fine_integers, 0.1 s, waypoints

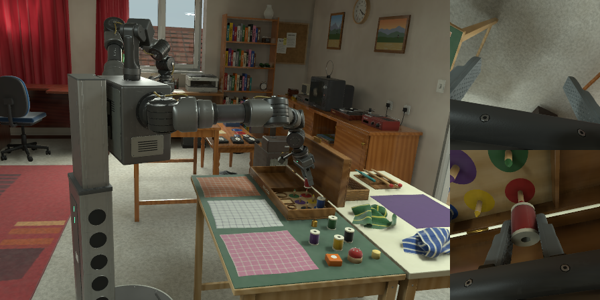R 725 -277 90, 37 -12 -92, 32 95 0, 31. L 356 423 317, 0 0 -100, 0 100 0, 110. Base. Camera -403 -1409 642, 51 82 -27, 86 -51 5
72499,-27658,9032,4490,27122,-832,3125,35595,42312,31707,4,-31414,4,11000,0,0,0

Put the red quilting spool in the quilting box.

72465,-27747,8839,4463,27138,-875,2537,35638,42234,31692,5,-31416,5,11000,21,0,-1
